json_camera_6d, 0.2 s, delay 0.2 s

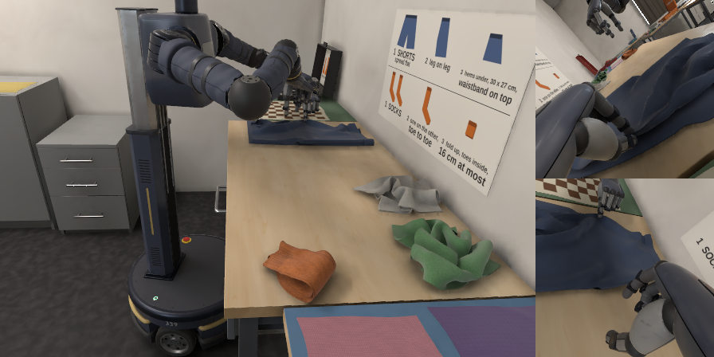R 82 -228 1180, -11 87 49, 61 -33 72, 30, tips 15 15 125, 15 78 125, 6 43 74, -10 40 66, -21 39 59. L 167 -258 1551, -10 99 -9, 9 10 99, 0, tips 15 -39 125, 17 -51 125, 7 -45 63, -10 -42 56, -22 -42 51. Base. Camera 624, 4 -89 -45
{"right": {"position": [0.082, -0.228, 1.180], "rotation": [-0.788, -0.374, 0.488, 0.606, -0.332, 0.723], "gripper": 0.030, "thumb": [0.015, 0.015, 0.125], "index": [0.015, 0.078, 0.125], "middle": [0.006, 0.043, 0.074], "ring": [-0.010, 0.040, 0.066], "little": [-0.021, 0.039, 0.059]}, "left": {"position": [0.167, -0.258, 1.551], "rotation": [-0.992, -0.088, 0.094, 0.086, 0.096, 0.992], "gripper": 0.000, "thumb": [0.015, -0.039, 0.125], "index": [0.017, -0.051, 0.125], "middle": [0.007, -0.045, 0.063], "ring": [-0.010, -0.042, 0.056], "little": [-0.022, -0.042, 0.051]}, "base": [0.000, 0.000, 0.000]}

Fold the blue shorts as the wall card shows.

{"right": {"position": [0.082, -0.228, 1.180], "rotation": [-0.788, -0.374, 0.488, 0.606, -0.332, 0.723], "gripper": 0.030, "thumb": [0.015, 0.015, 0.124], "index": [0.015, 0.078, 0.125], "middle": [0.006, 0.043, 0.074], "ring": [-0.010, 0.040, 0.065], "little": [-0.021, 0.039, 0.059]}, "left": {"position": [0.167, -0.258, 1.551], "rotation": [-0.992, -0.088, 0.094, 0.086, 0.096, 0.992], "gripper": 0.021, "thumb": [0.015, -0.022, 0.124], "index": [0.015, -0.073, 0.125], "middle": [0.007, -0.043, 0.072], "ring": [-0.010, -0.041, 0.062], "little": [-0.022, -0.039, 0.056]}, "base": [0.000, 0.000, 0.000]}
